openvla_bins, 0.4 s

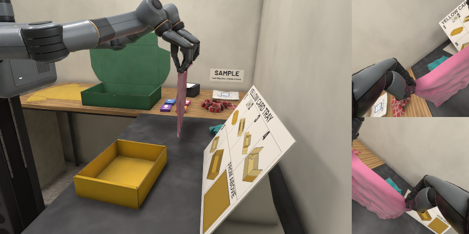R 19 -178 869, -1 93 36, 99 5 -10, 0, tips 15 41 124, 24 49 124, 6 51 125, -13 48 121. L 63 -260 1079, -1 94 35, -98 -8 17, 0, tips 16 -36 122, 23 -46 123, 6 -49 124, -13 -48 121. Base. Camera 444, 1 -93 -35

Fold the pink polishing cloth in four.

131 112 122 128 128 128 0 128 128 128 128 128 128 128 128 128 128 128 128 131 116 124 128 128 128 1 128 128 128 128 128 128 128 128 128 128 128 128 128 128 128
